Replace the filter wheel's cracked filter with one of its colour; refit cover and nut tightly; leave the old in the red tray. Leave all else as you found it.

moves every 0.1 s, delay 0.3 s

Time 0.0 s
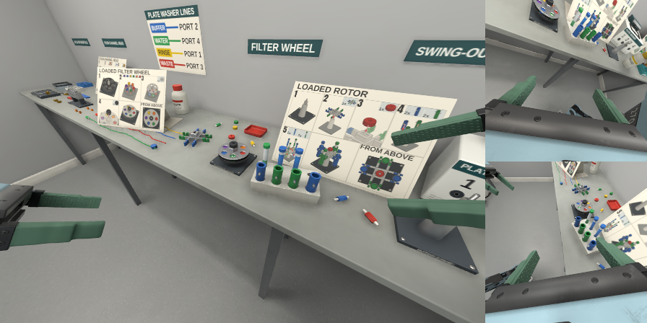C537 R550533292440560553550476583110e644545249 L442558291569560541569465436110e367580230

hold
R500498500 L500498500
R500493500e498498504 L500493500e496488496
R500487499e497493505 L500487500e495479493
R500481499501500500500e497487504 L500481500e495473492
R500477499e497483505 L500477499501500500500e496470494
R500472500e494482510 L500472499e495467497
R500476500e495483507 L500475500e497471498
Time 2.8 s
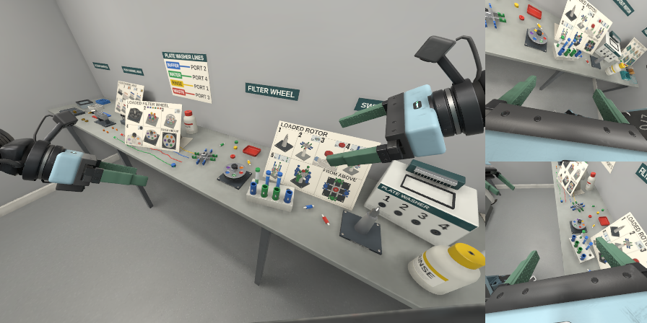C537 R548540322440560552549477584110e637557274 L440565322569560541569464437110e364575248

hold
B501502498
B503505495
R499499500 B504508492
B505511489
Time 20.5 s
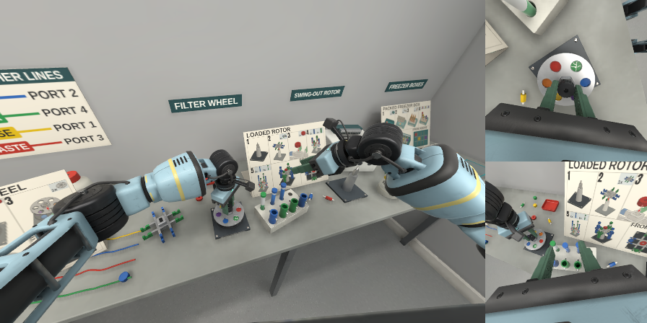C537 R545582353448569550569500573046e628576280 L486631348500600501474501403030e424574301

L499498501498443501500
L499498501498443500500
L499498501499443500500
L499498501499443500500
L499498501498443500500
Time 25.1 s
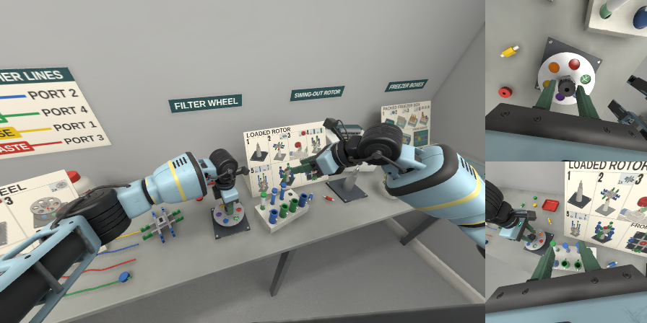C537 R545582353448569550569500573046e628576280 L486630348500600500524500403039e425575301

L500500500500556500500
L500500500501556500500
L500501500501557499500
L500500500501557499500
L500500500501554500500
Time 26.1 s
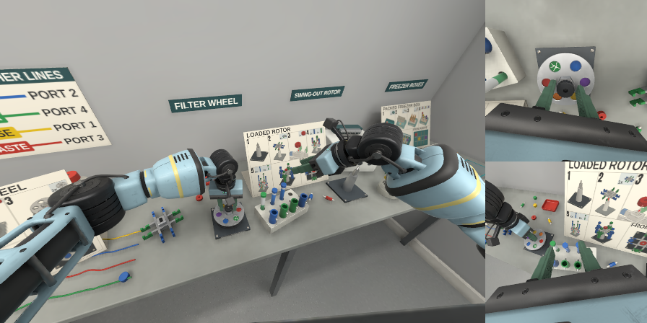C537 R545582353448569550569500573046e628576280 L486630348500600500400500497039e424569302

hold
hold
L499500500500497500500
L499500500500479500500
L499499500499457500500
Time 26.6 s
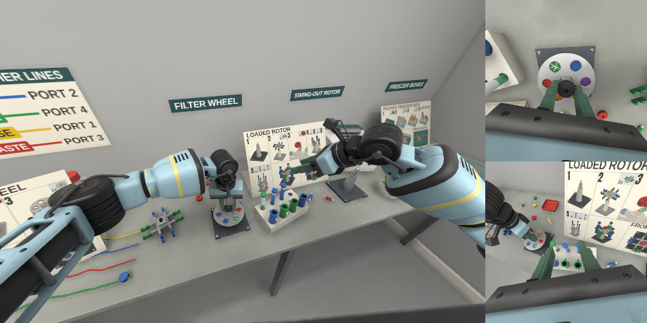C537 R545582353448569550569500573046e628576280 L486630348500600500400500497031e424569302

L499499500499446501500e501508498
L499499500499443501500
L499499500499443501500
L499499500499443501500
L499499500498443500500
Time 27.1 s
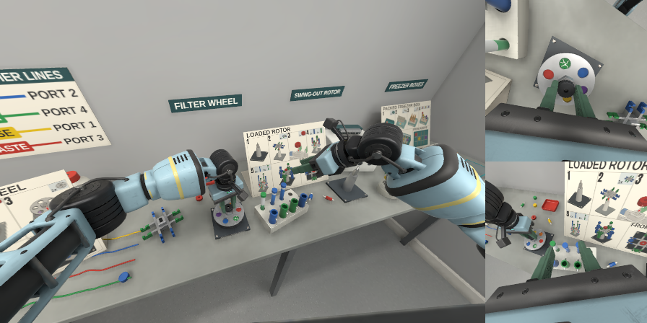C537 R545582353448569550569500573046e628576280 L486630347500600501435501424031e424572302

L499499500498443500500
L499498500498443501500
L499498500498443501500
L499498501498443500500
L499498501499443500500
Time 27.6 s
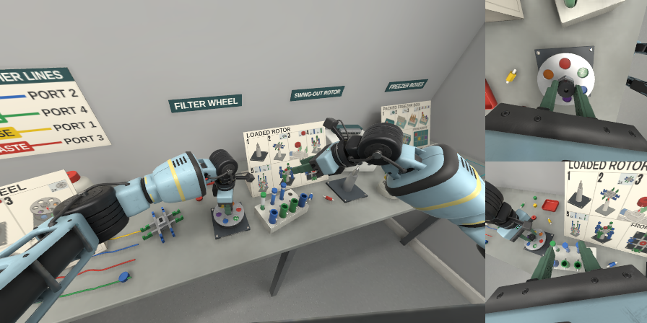C537 R545582353448569550569500573046e628576280 L486630348500600501523501403031e424575301

L499498501499443500500e503510497
L499498501498443500500
L499498501498443500500
L499497501499443500500
L499497501500443500500
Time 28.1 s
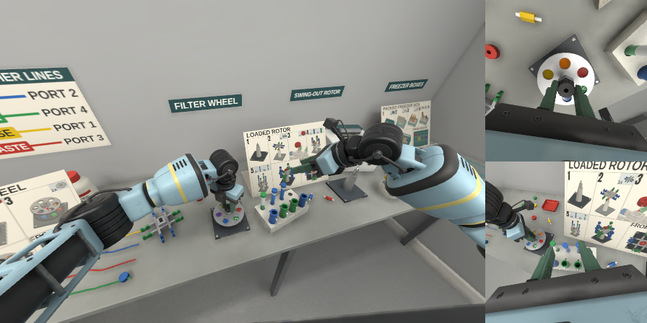C537 R545582353448569550569500573046e628576280 L486630347500600500598500481031e426579299

L499497501499443500500
L498497501499443500500
L498497502499443501500
L498497502499443501500
L498497502499443501500e508511495
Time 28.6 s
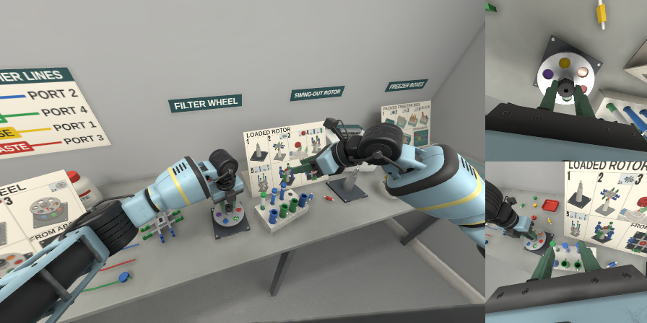C537 R545582353448569550569500573046e628576280 L486630347501600500573499568031e427584297

L498497502499443500500
L498496502499445500500
L498497502499464501500
L498497502500485500500
L498497502500497500500
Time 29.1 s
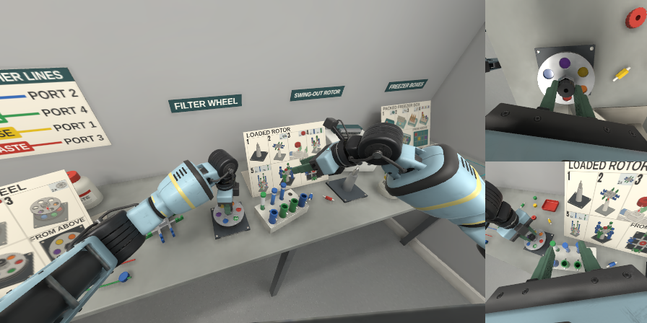C537 R545582353448569550569500573046e627576280 L486630347501600500479500598030e430590295

hold
L500500500500500500500
hold
hold
hold
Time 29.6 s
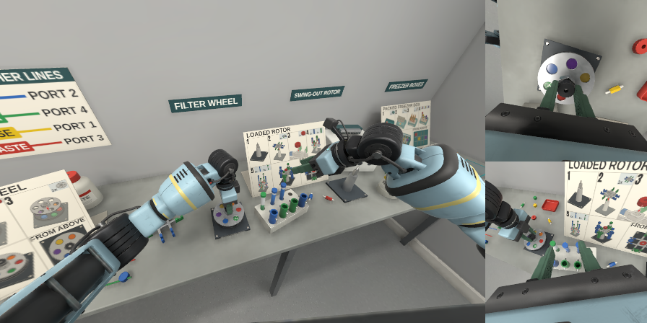C537 R545582353448569550569500573046e628576280 L487630347500600500466500594030e431591295

L499500500500500500510
L499500500500500500508
L500500500500501500500
L500499501500517500500
L500497501500538500500
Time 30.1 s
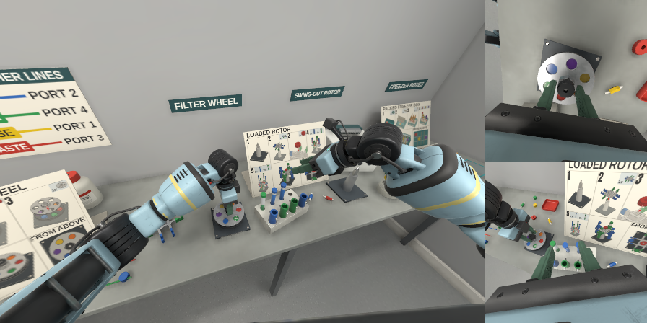C537 R545582353448570549569500573046e628576280 L486630347500600500466500594040e431591295

L499497502501551500500
L500499501501554500500
L500500500501554500500
L500500499501554499500
L500499500501555499500
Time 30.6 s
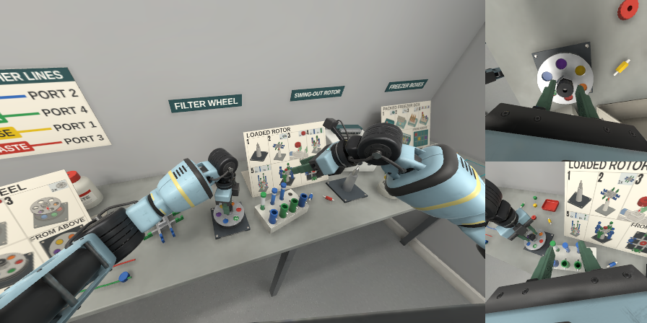C537 R545582353448569550569500573046e628576280 L486630348500600500531500595038e429586297

L501499500501555500500
L501500500501554500500
L500500499501554500500
L500500500501554500500
L500500500501554500500
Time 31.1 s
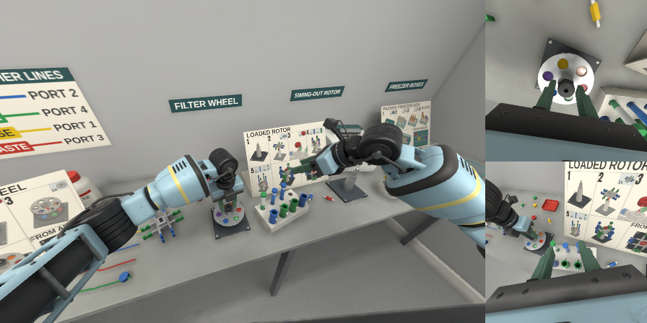C537 R545582353448569550569500573046e628576280 L486630348500600500597500525038e426581299

L500500500500554499500e498495502
L500500500500555499500
L500500500501555500500
L500500500501554500500
L500500499501554499500
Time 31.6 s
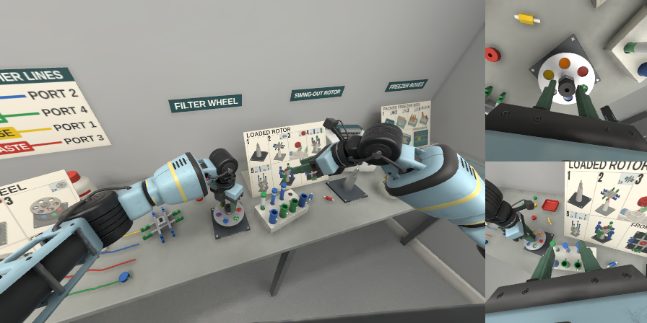C537 R545582353448570549569500573046e628576280 L486630347500600500573499432038e425577300

L500500500501555499500
L500500500501555500500
L500500500501554500500
L501500500500554499500
L500501500500553500500
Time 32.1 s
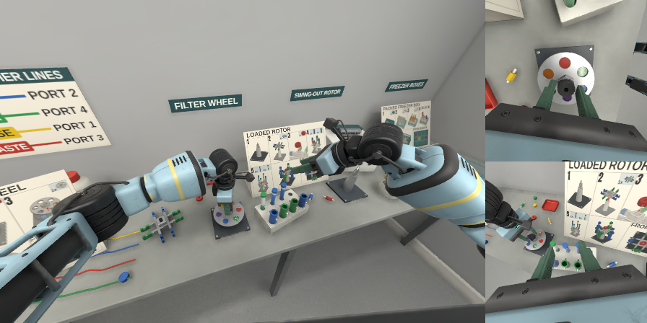C537 R545582353448569550569500573046e628576280 L486630347500600500482500402038e424572301

L500500500501539500500
hold
L500500500500503500500
L500500500500500500462
L500500500
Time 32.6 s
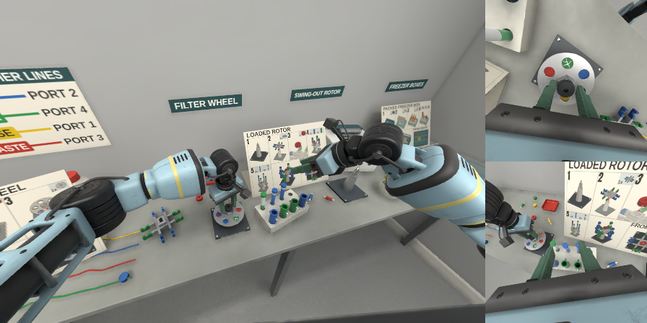C537 R545582353448569550569500573046e628576280 L486630347500600500420500440038e424570302

hold
hold
hold
L499500500499484500500
L499500500499462500500
L499499500499449500500
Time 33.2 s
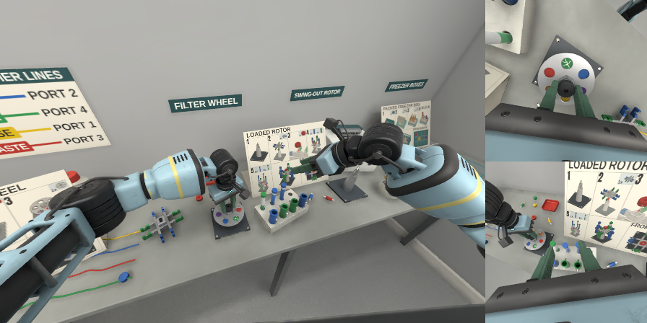C537 R545582353448569550569500573046e628576280 L486630347500600500420500440031e424570302

L499499500499446501500e502508497
L499499500499446501500
L499499500498446501500
L499498500498446501500
L499498500498445500500
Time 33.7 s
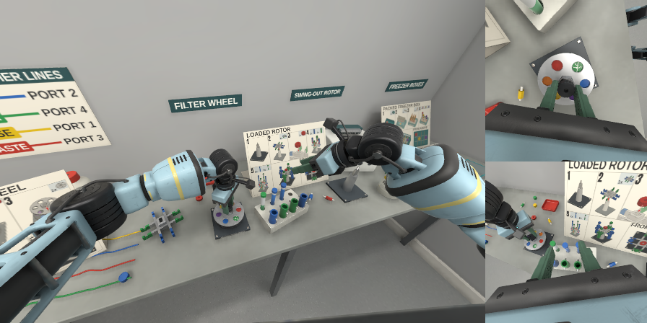C537 R545582353448569550569500573046e628576280 L486630348501600501492501400031e424574301

L499498500498446500500
L499498501498446500500
L499498501498445500500
L499498501498445500500
L499497501499446500500
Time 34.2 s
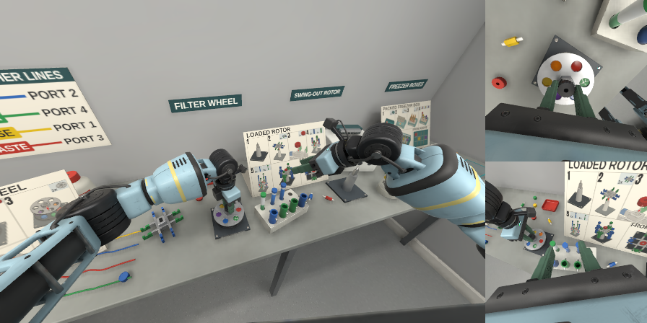C537 R545582353448569550569500573046e628576280 L486630348500600501573500432031e425577300

L499497501499446500500e503510497
L499497501499445500500
L499497501499445500500
L499497501499445500500
L498496501499446500500
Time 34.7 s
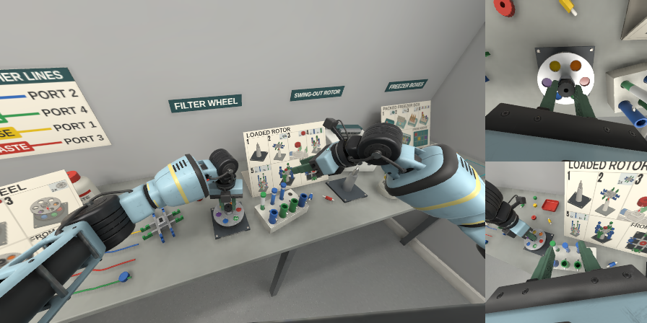C537 R545582353448569550569500573046e628576280 L486630347500600500597500525030e426582298

L498496501499446500500
L498496502499445501500
L498496502499445501500
L498496502499446501500
L498496502499462500500
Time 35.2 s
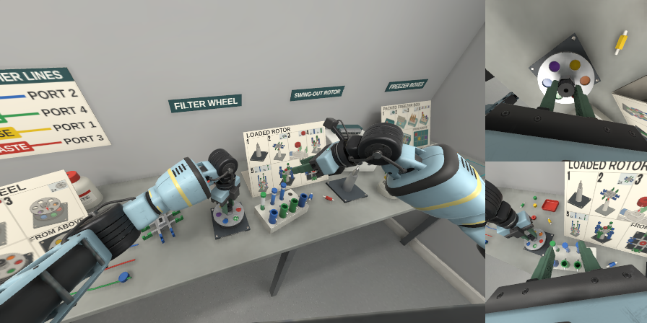C537 R545582353448569550569500573046e628576280 L486630347501600500531500595030e428586296

L499500502500483500500
L499500502
hold
hold
L496492499501502501500e499500500
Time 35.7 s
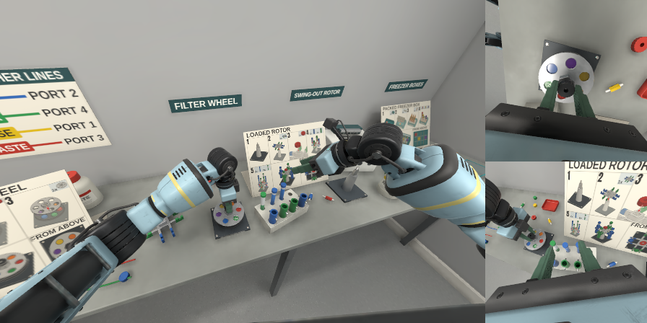C537 R545582353448569550569500573046e628576280 L486629347501600499467501594030e430589296

L493482496501504501500
R491504499 L486482487500517500500
R479512498 L481491478500533500500e467494497
R466521497 L479499474500543500500e457483499
R457526496 L480500476500546500500e457472501
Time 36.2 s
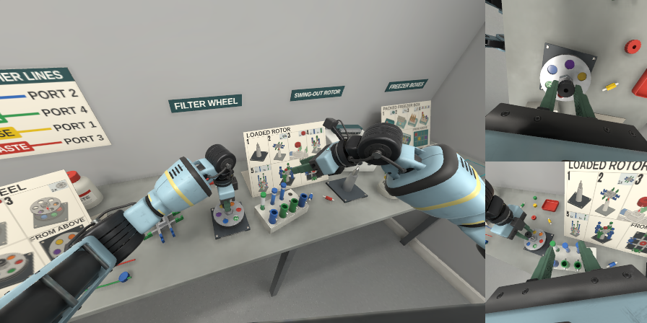C537 R542584353448569549569500573046e627577281 L482623344500600500484500599030e427588295

R452528495 L481501477500548500500e463477498
R452528495 L481501477500548500500
R452529495 L481503478500548500500
R452529496500499500500 L482505479500547499500
R452529496 L483510480500547499500
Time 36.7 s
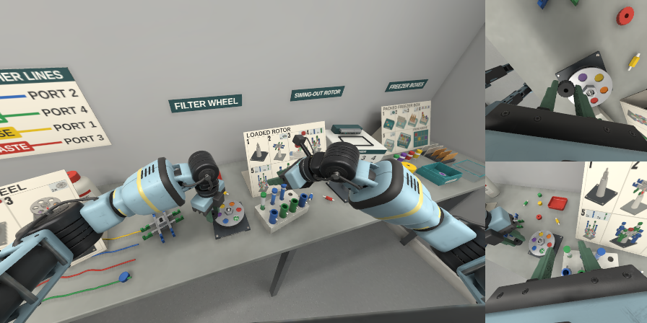C537 R522596350448570549569500573046e613587288 L473624332500600500557500582030e407579293

R452529496 L484515481501548500500
R453529495 L486518484501548500500
R456529495 L488522486500547500500
R469527496 L491527489500545500500
R484524498 L494532492501543499500
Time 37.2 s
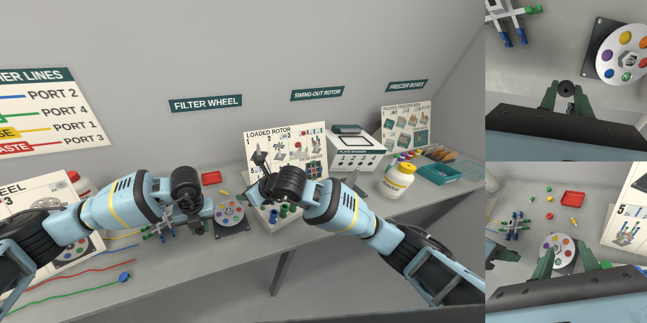C537 R496612348448570549568500573046e593599293 L464630322500600500600500509030e395579287

R495517499500500501500 L497531495501531499500
L499527498500515500500
R500501500 L501517500
L500508500500501500512
hold
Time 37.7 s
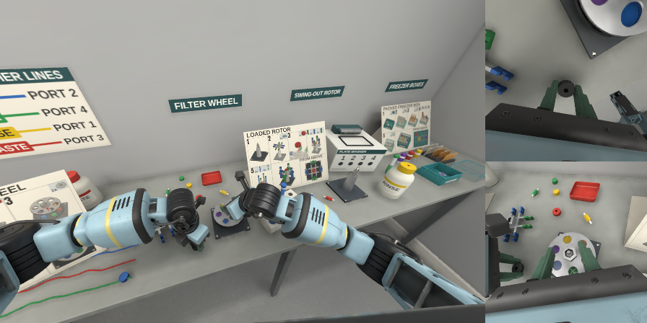C537 R487622347447570549568500573046e585604291 L461645318500600500586500449030e392582283

L500499500
hold
hold
hold
R498510503500499500500 L500489500
R497520505 L499478500
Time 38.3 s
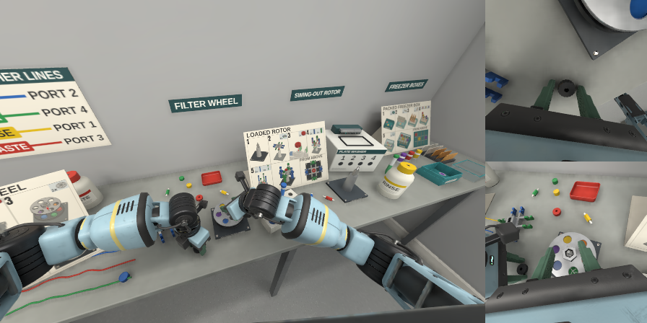C537 R487622347447569549568500573046e585604291 L461647318500600500585500448042e393583283

R497524503 L499469501
R499520501 L499467500e497482506
R500512500 L500470500
L500479500
L500490500
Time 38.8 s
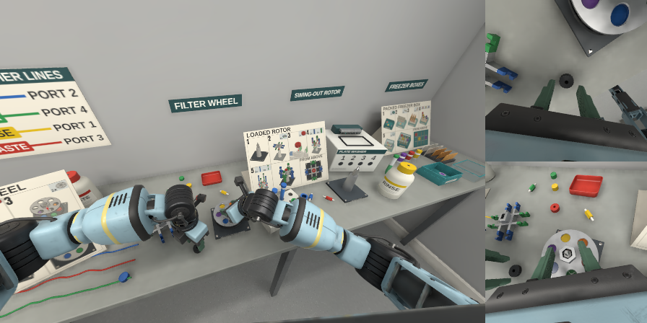C537 R486631348447570548567501574046e584607289 L461635318501600500586499448042e391577284

L500497500
hold
R500500500501500500460
R500500500501500500460
R500500500500500500460
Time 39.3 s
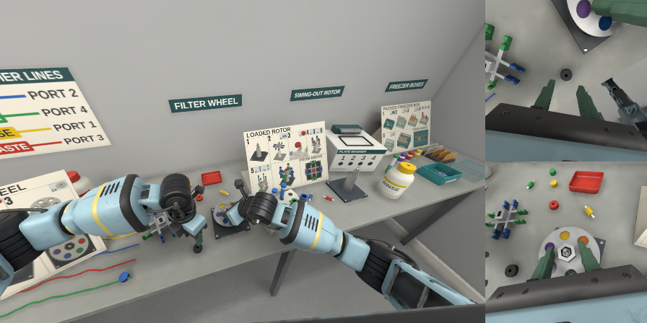C537 R486632348447570548567500574046e584607289 L461630318500600500586499448042e391575285

R500499500500500500468
hold
hold
R500500500
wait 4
R500490500 L504488503503501498489
R500479500 L510478507507502494500
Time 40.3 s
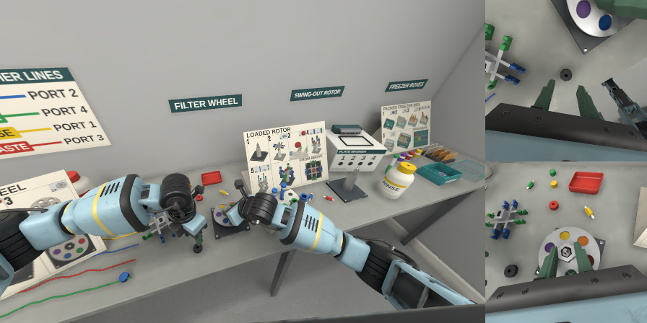C537 R486632348447569549567500574031e584607289 L461630318500600500586499448042e391575285

R501467501 L519479512513504488500
R502461500e502483514 L525488516517506484500
R508453499 L529493519520507482500
R515451498 L530495520522506481500
R526456496 L530497518522506482500
R535462495 L530496518523506483500
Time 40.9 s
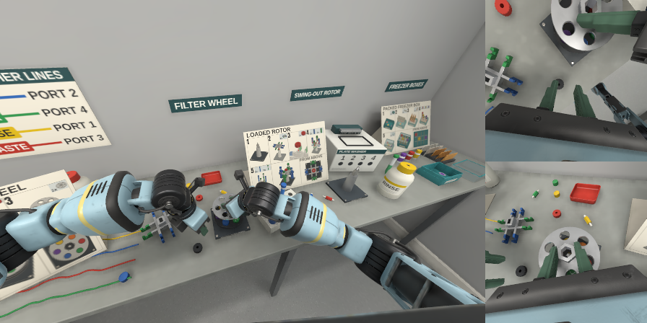C537 R486617348447569549567500574031e586600294 L470622324519596520581496442031e388575283

R543471494 L530497520523505483500
R548479493 L529500519522504484500
R551486492 L520509512515503489500
R552489491 L510517505507501495500e504515493
R550491492 L503514502
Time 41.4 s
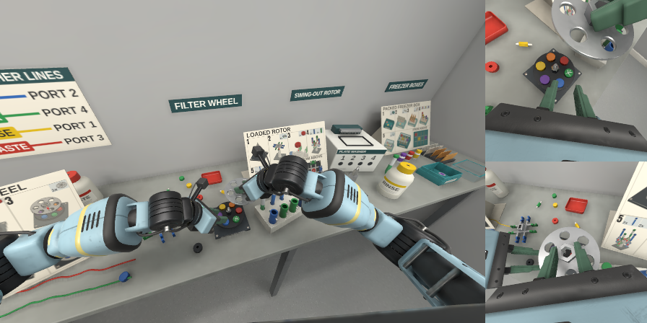C537 R504597346447569549567500574031e602592294 L486620335550570551573498431031e388587276

R547492493 L501506501
R537494494
R526496495 L500501500500500500500
R513498498
hold
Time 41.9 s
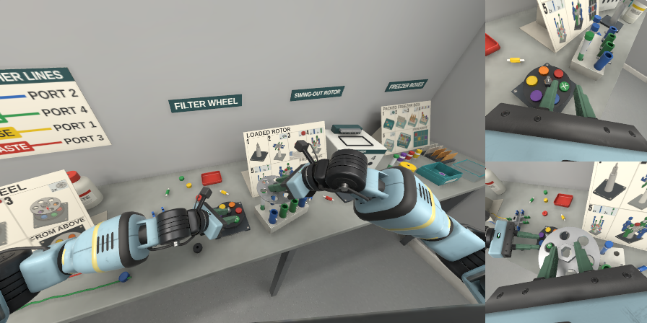C537 R530592342447569549567500574031e623584280 L490625337555561557571500430031e389591274

hold
hold
L506507505
L511514511
L513519512
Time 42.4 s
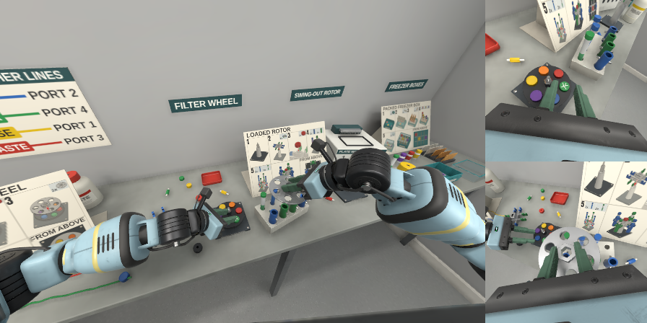C537 R535591341447569549567500574031e626583278 L490626337555561557571500430031e389591274

L511519510
L506517505
L501513501
L499507500
hold
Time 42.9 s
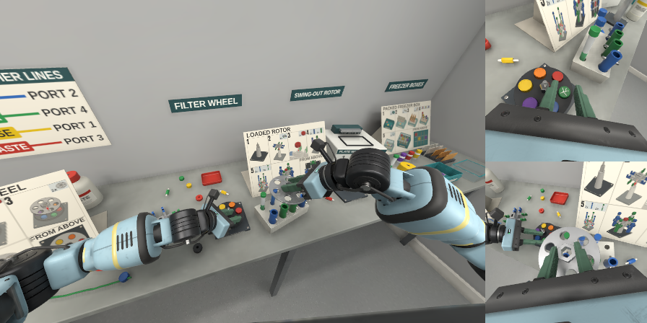C537 R535591341447569549567500574031e626583278 L495634342555561556571500430031e395596276

hold
L500500500500500499469
hold
hold
hold
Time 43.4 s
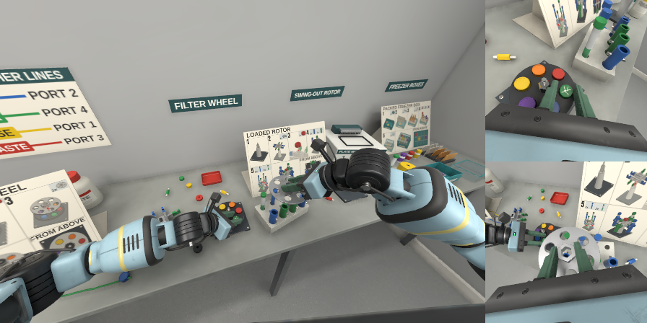C537 R535591341447569549567500574031e626583278 L495636342555561556571500430029e396597275

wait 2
L499487501
L497473504500499501500e496485509
L491464516500496501500e496479514
L485467529499492501500e498479514
L477480542498488501500
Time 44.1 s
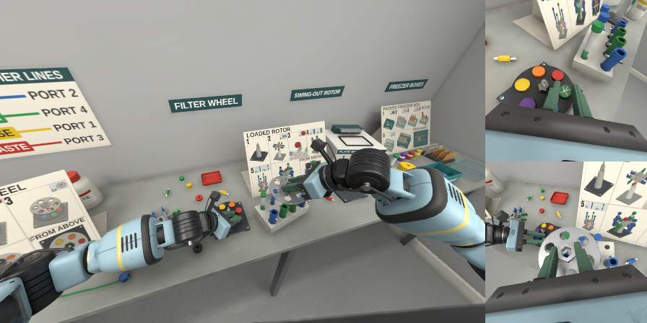C537 R535591341447569549567500574031e626583278 L494629344555561557572500431024e395594277

L472491550499484501500
L470500552499482501500
L470500552500482501500e513497511
L470500552500482500500e515495513
L470501552500482500500
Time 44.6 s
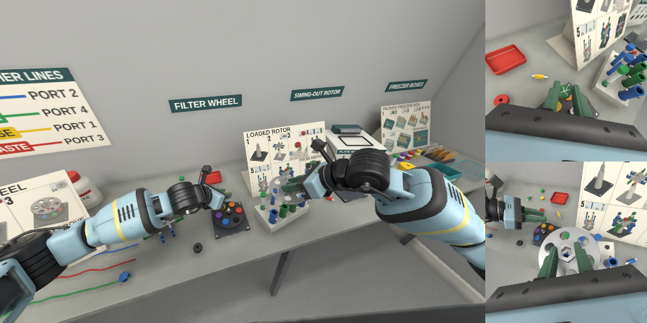C537 R535591341447569549567500574031e626583278 L482621364540563567586500449024e397588283

L470501552501482500500
L470502551502483500500
L472509547502486500500
L477516540502489500500
L486522524501493500500
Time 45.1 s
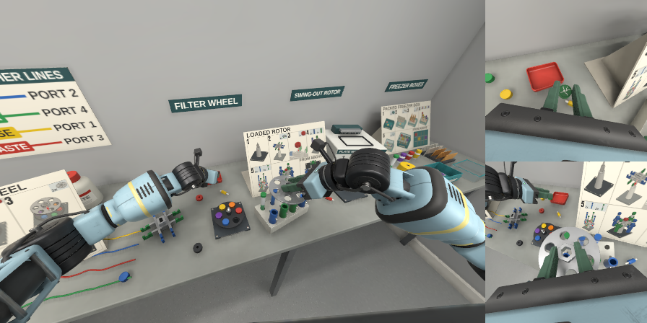C537 R535591341447569549567500574031e626583278 L465622392516563576598500479024e407586290

L494523510
L499516502
hold
hold
hold
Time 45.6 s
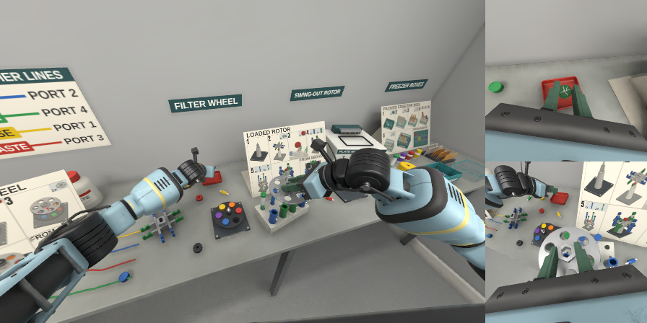C537 R535591341447569549567500574031e626583278 L458631403508562578599500490024e416588293

L500509504
L500517508
L502522509
L502522508
L501519504
L500514501
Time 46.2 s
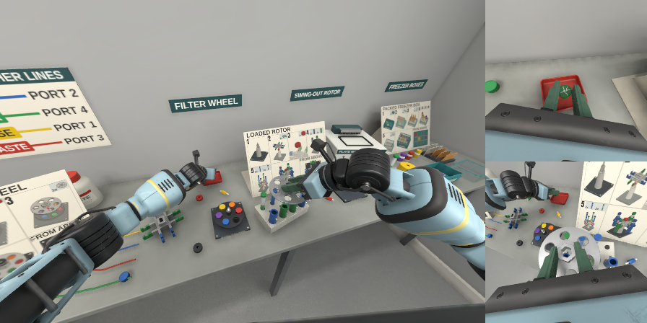C537 R535591341447569549567500574031e626583278 L458636405508561578599500490024e421589294

L500507500
L500503500500500500512
L500501499
hold
hold
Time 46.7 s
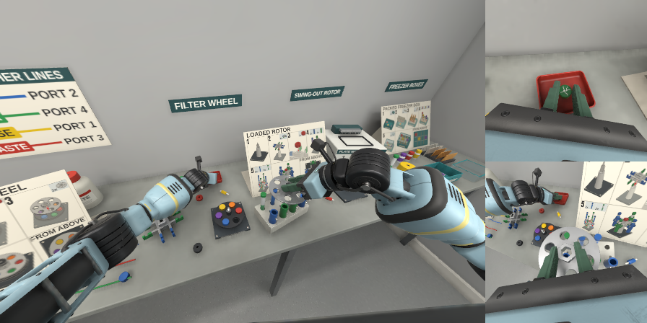C537 R535591341447569549567500574031e626583278 L458643407508561579599500490026e426590294

hold
hold
L500489500500500500508
L497477500
L487468500e475488501
L474469498500499500500e468487498
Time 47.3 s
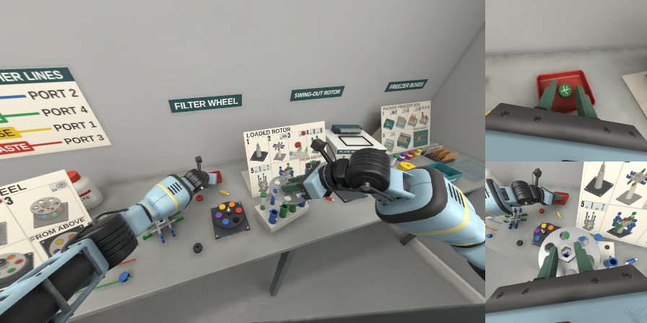C537 R535591341447569549567500574031e626583278 L458641407508561578599500490040e425590294

L461479497e466491494
L453492497500499500500e468495490
L449499496500498500500e469497489
L451500496e471496489
L453500496500499500500
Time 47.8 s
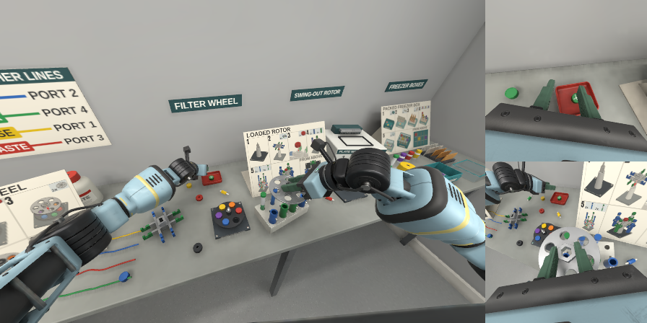C537 R535591341447569549567500574031e626583278 L443629406507561579600500491044e409585292

L457501497
L471507498
L486513499
L497510500
hold
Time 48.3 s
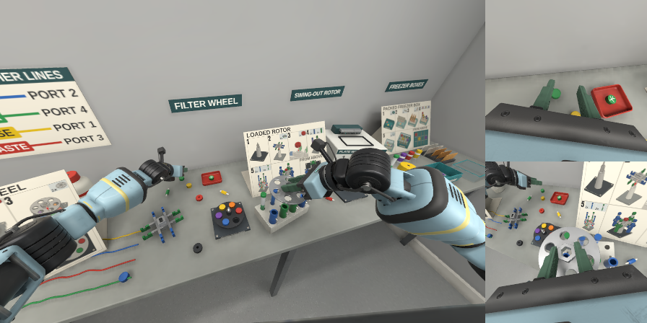C537 R535591341447569549567500574031e626583278 L420631403506561579600500493044e398583286

hold
hold
L500508503500499500494
L500516507
L501521508
L500519508
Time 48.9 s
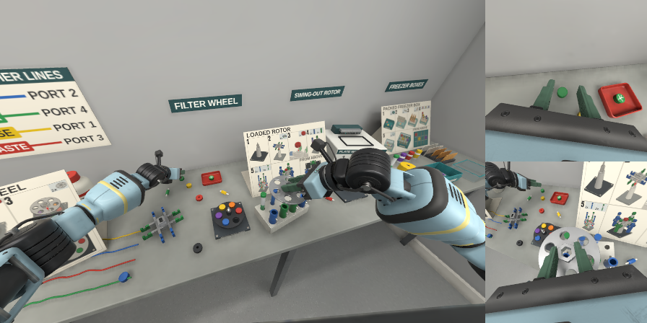C537 R535591341447569549567500574031e626583278 L419634404505561579600500494040e399584287

L500517504
L499513501
L499508500
hold
hold
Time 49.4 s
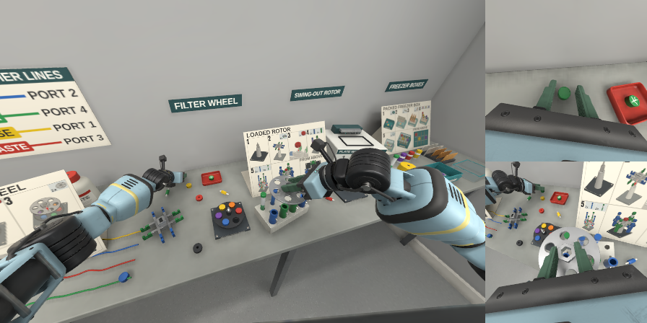C537 R535591341447569549567500574031e626583278 L419643407505561579600500494038e407587290

L501499500500500500462
hold
hold
hold
hold
